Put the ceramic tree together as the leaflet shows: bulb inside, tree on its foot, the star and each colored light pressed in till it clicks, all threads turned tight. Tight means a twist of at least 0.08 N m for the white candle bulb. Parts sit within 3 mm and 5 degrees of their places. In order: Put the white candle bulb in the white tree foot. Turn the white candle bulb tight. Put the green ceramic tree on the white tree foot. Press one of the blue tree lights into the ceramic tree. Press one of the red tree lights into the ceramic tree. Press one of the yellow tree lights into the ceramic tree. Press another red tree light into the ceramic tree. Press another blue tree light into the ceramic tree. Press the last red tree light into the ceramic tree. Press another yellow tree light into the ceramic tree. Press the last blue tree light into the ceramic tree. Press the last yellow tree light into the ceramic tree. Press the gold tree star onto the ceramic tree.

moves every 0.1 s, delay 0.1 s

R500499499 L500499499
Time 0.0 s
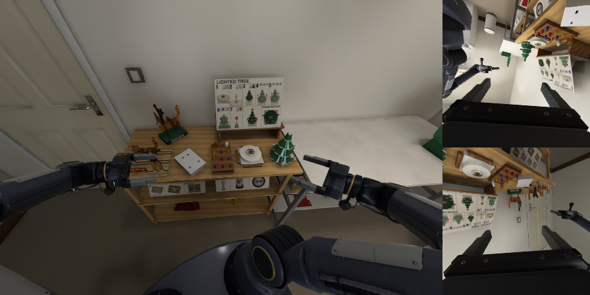C545 R567606333424522562437500422110e577545247 L441611336593523530467510594110e401549259

B501498496
B505492486
B511484472
B516476458
B520468445
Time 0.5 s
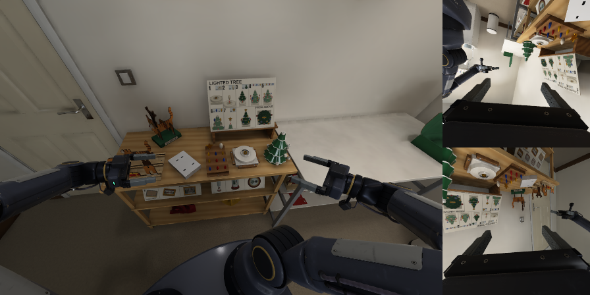C545 R568606333424522562437500422110e576545248 L441611337593522530467510594110e400549257

B522462435
L502500500 B524459429
B525457425
B526457425
B525457426
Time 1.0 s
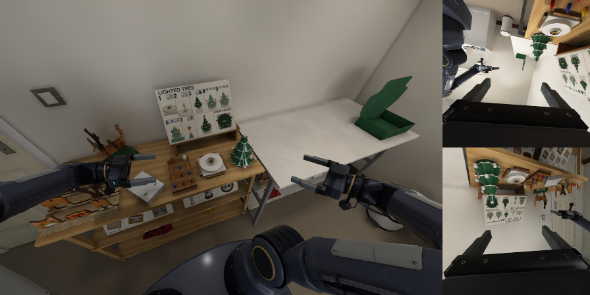C545 R568606333424522562437500422110e575545247 L441611336593523530468511594110e399549254

B523460432
B521465440
B518471448
B514478461
B509486475
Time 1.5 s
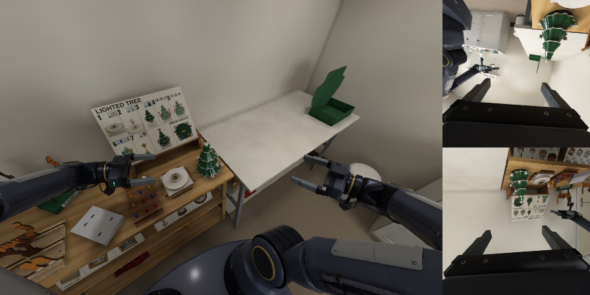C545 R567607333424522561437500422110e575545246 L441611336593523529468511594110e400549256

hold
hold
hold
hold
hold
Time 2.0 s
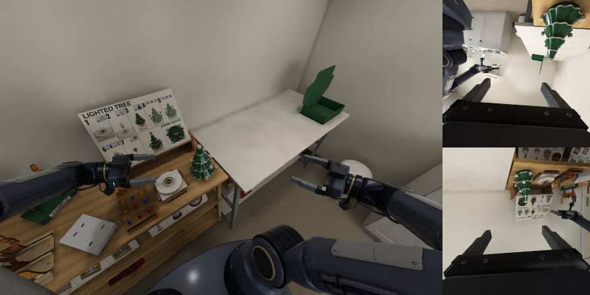C545 R568606333424522562437500422110e577545247 L441611336593523530467510594110e401549259

hold
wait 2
R500500500501499498500
R499500501503497495500
R497500503505495491500e497496506
R496500505507492486500e494493511
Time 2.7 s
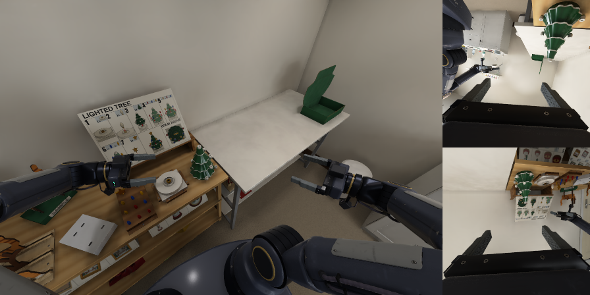C545 R567606334424524561438503421110e577545247 L441611336593523530467511594110e401549259

R495500508510489481500e493492514
R494500511513486477500e493492515
R493502513515483474500e492491518
R492502515518478471500e492491522
R490502518520474470500e491491525
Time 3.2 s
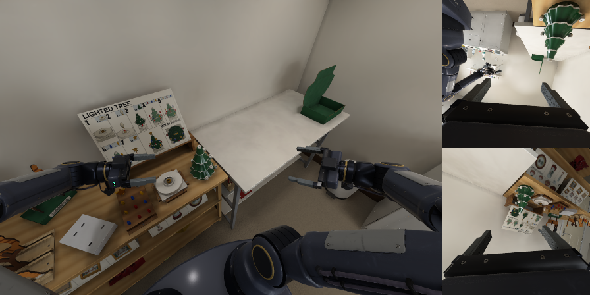C545 R565607339423540550464537415110e573541254 L441611336593523530467510594110e401549259

R488503520521471470500e490492527
R485503522522467470500e489493529
R483504524524463471500e489494531
R480505527525459472500e489495534
R478506528525456474500e489496535
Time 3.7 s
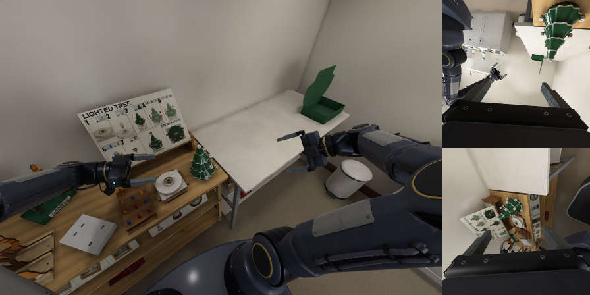C545 R558609350430566529539568438110e568537269 L441611336593523530467511594110e401549259

R475506528525454477500
R472507528524453480500
R470508528524453483500
R468508527523453486500e492504533
R467508525521454488500e495506531
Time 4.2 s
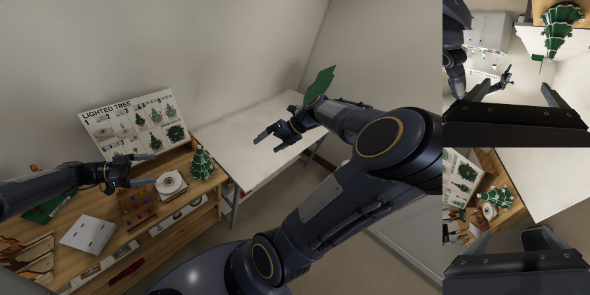C545 R544613365445583510582552523110e562536287 L441611336593523530467511594110e401549259

R468509523520458491500e495508529
R466508521519459494500e494508528
R468507518517462496500e495509526
R471506516515466497500e496508524
R474505513513471498500e496508521
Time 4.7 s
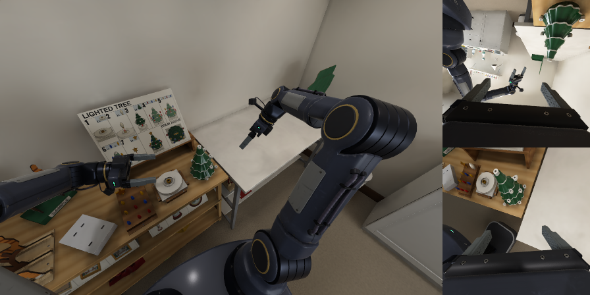C545 R527618377455589501542520589110e560540303 L441611336593523530467511594110e401549258

R477504510511476499500e497507517
R481503508509480500500e498507514
R486502506507485500500
R491501503504490500500
R495500501502496501500
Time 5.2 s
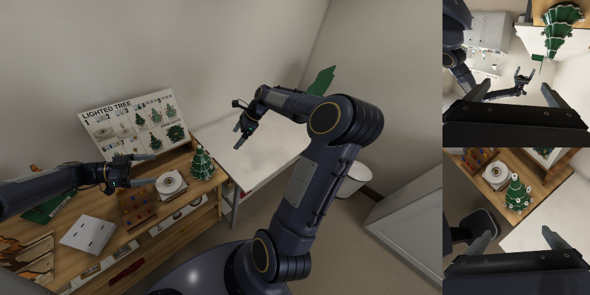C545 R516620383457590499501502600110e558544311 L441611336593523530467511594110e401549258

R498499499501499501500
hold
hold
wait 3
R501499498
hold
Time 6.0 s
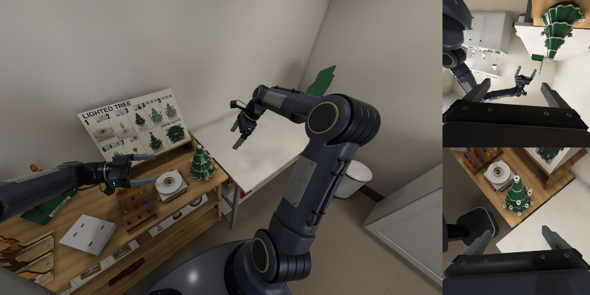C545 R515620384456590499497500600110e558544312 L441611336593523530467511594110e401549258

hold
R500499499
hold
R500499499500500500460 L500500499500500500460
R500499499500500500460 L500505499501502503460
R500499499500500500460 L499512500503504507460
L497521501505507513500
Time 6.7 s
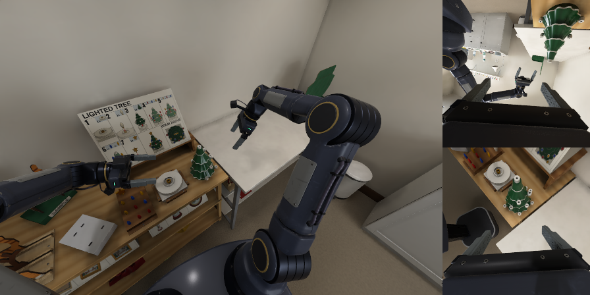C545 R515620383456590498497500600110e558544311 L441613336593525528469509595110e401550259

L494529501506509518500
R500499499500500500469 L489536502508513523460
L484540504510516527460
L477540506511519530500
L471538508511521531500
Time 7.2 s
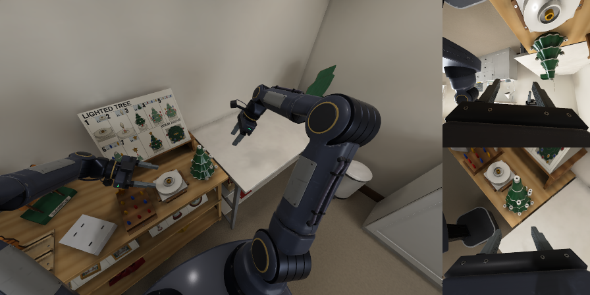C545 R515620383456590498497500600064e558544311 L436630338582556514492487599062e403552266

L465536510510522530500
L461534512510523530500
L457532514509524530500
L454531517508525529500
L453530519507524527500
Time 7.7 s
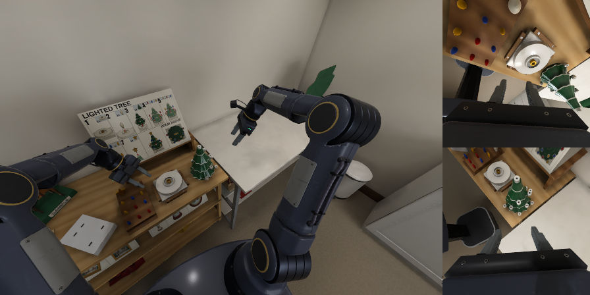C545 R515620383456590498497500600064e558544311 L416648344545589500542479588042e407556277

L453530521507524526500
L459526519505521523500
L466522517504517519500
L475517513503513514500
L483512509502509509500
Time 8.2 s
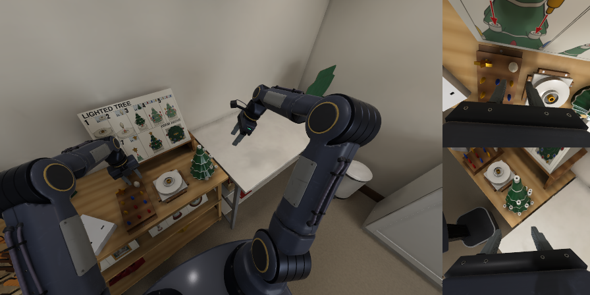C545 R515620383456590498497500600064e558544311 L395662355506600499577496564042e411565288

L491506504501504505500
hold
hold
hold
hold
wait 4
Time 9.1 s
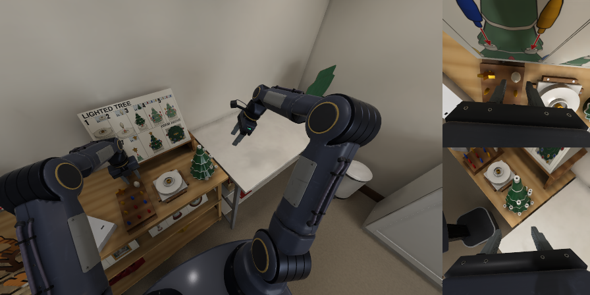C545 R515620383456590498497500600064e558544311 L391664356500600500580500560042e412567291

hold
hold
L500499498
hold
hold
L500499499
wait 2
L500504499
L500510499
L499516499
L499519500
L500518500
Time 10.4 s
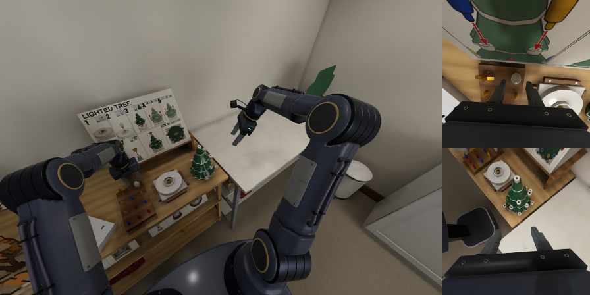C545 R515620383456590498497500600064e558544311 L391668356500600500580500560042e412569292

L500514500500500500494
L500507499
hold
L500499499500500500494
hold
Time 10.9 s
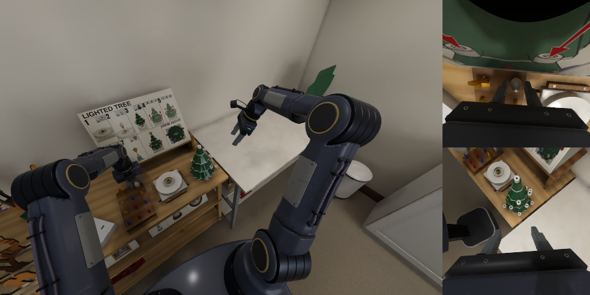C545 R515620383456590498497500600064e558544311 L391674357500600500580500560036e411572294

L500499499500500500494
hold
L500500499501500500494
hold
hold
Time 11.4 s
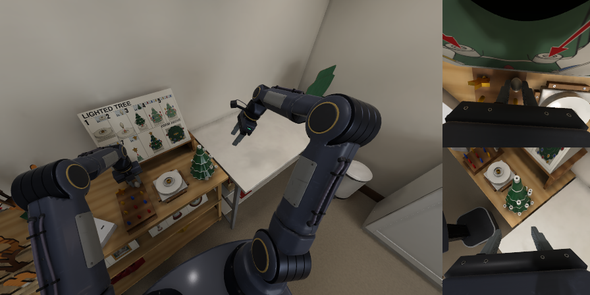C545 R515620383456590498497500600064e558544311 L391674357500600500580500560024e411572294

L500499499
L500492499
L500484499
L503477499500495500500
L507475499500488500500
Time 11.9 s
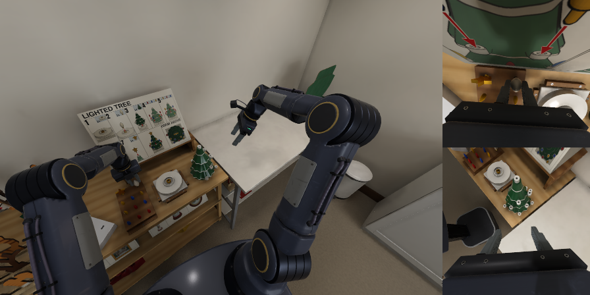C545 R515620383456590498497500600064e558544311 L391670357500600501580500560024e412571293

L515478500500476500500
L521483500499465500500
L526487501499458500500
L527487502500455500500
L528489501500454500500
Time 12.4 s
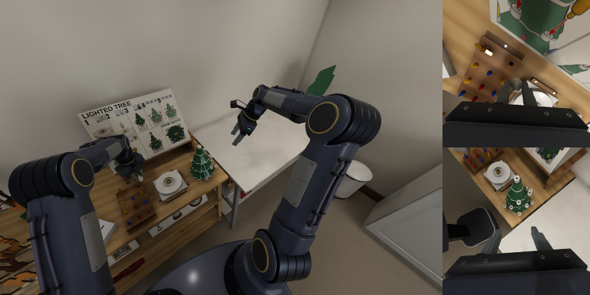C545 R515620383456590498497500600064e558544311 L401661357500600500536500593024e420564292

L528491501500452500500
L528495501500452500500
L528497501501453500500
L530499501501453500500
L529499501500453500500
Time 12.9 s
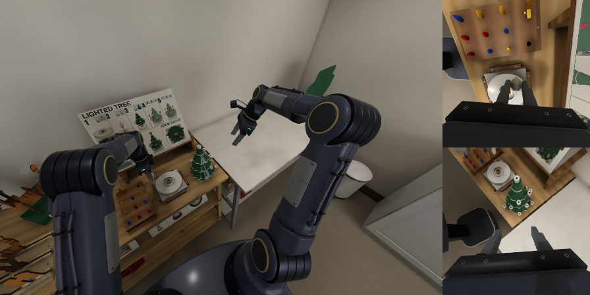C545 R515620383456590498497500600064e558544311 L416658359500600500453500588024e435560293

L529500501500452500500
L528500502500453500500
L524503501500456500500
L519506500500459500500
L511508499501469500500
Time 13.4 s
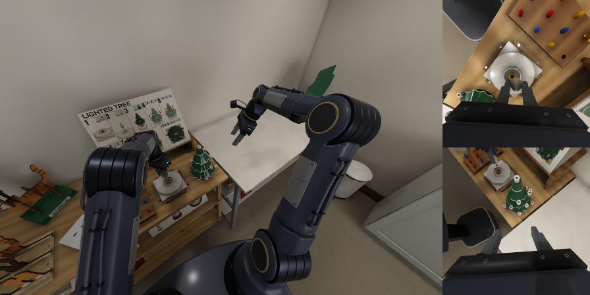C545 R515620383456590498497500600064e558544311 L430659360500600500403500525024e451561295

L505508499501480500500
L500505499500489500500
hold
hold
R500499498 L500499499
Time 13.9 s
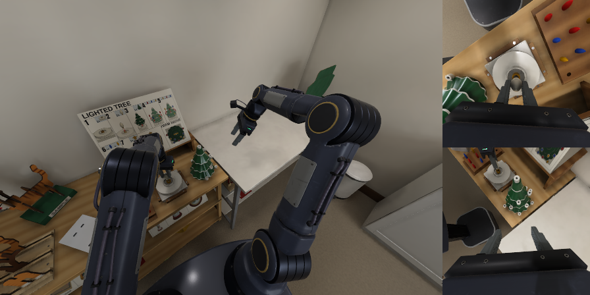C545 R515620383456590498497500600064e558544311 L432662360500600500400500498024e456564296

hold
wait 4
L499500498
L499502498
L499504498
L500505498
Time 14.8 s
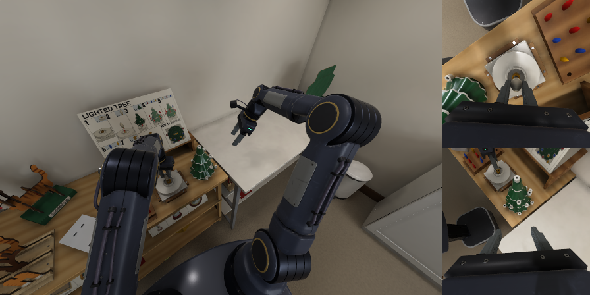C545 R515620383456590498497500600064e558544311 L432662360500600500400500499024e456564296

L500505498
L500504499500502500500
L499502499500516499500
L499501499500532499500
L499501499501547500500
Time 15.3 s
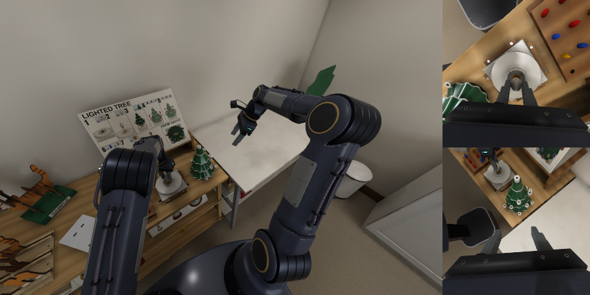C545 R515620383456590498497500600064e558544311 L432664360500600500401500514024e455564297

L499501499501556500500
L500501499500562500500
L500501499500563500500
L500501499500562500500
L500501499500562499500
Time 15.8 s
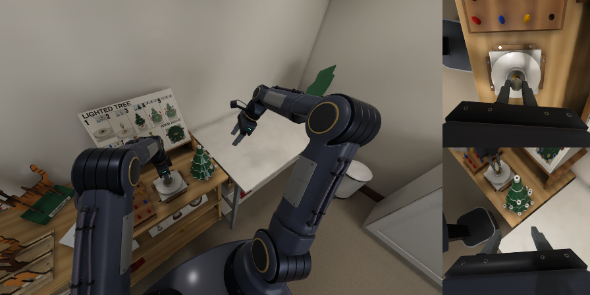C545 R515620383456590498497500600064e558544311 L432664360500600500460500592024e445562296

L500501498500563499500
L500501498500561500500
L500501498500562500500
L500501498499562500500
L500502498499562500500
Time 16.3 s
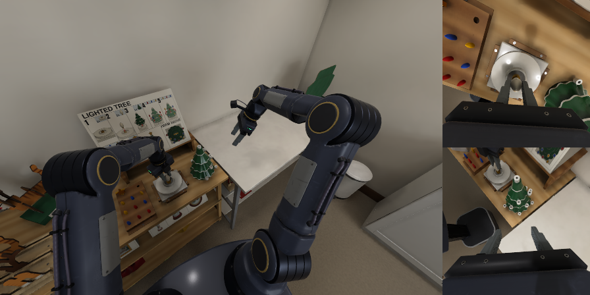C545 R515620383456590498497500600064e558544311 L432664360500600501565500576024e434562294

L500502498500562500500
L500502498500563500500
L500502498499561500500
L500502497499561500500
L500502497500562500500
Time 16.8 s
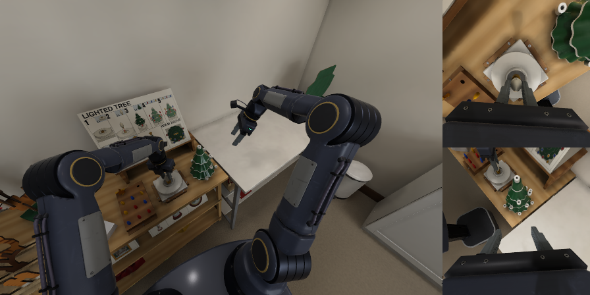C545 R515620383456590498497500600064e558544311 L432665360500600500597500475024e424564294

L500502497500561500500
L500502497500563500500
L500502497500562500500
L500502497500563500500
L499502498500563500500
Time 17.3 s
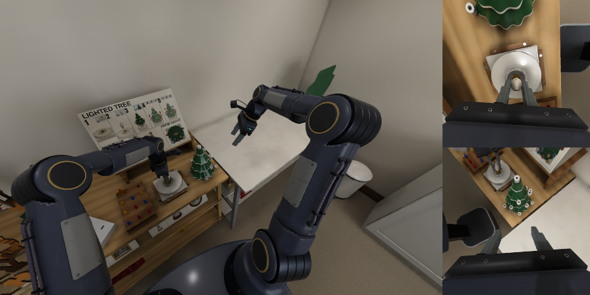C545 R515620383456590498497500600064e558544311 L432665360500600500521500402024e416568293

L499502498500562500500
L499502498500562500500
L499502498500561500500
L499502498500562500500
L499502498500560500500
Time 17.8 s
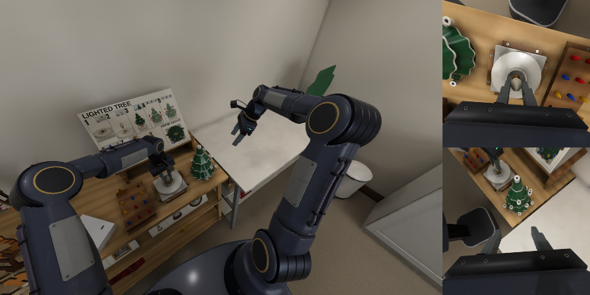C545 R515620383456590498497500600064e558544311 L432665360500600500422500438024e408573293

L499502498500554500500
L500502498500543500500
L500502498500525500500
L500501498500510500500
hold
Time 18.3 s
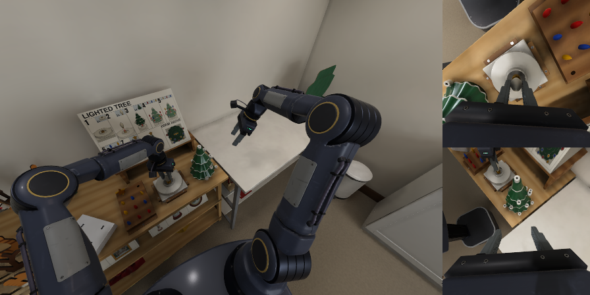C545 R515620383456590498497500600064e558544311 L432665360500600500400500506024e404577293

hold
L500499499
hold
hold
hold
L500499499500500500510
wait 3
L500500499500499500500
